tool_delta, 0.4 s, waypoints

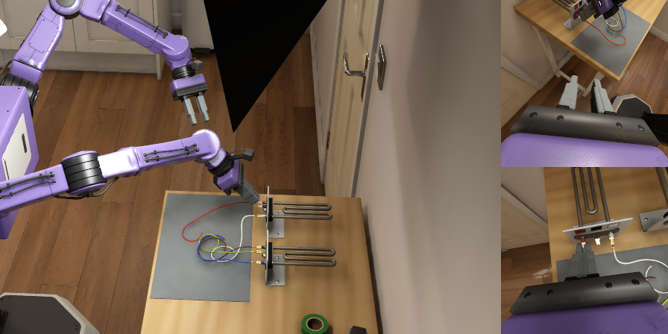R 44 1337 1557, 62 79 -1, -2 0 -100, 2. L -110 1261 1805, 34 67 -66, -89 0 -45, 28. Camera 2205, 2 62 78, 100 -3 0

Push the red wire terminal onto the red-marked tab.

R503500501500500500498 L500500500
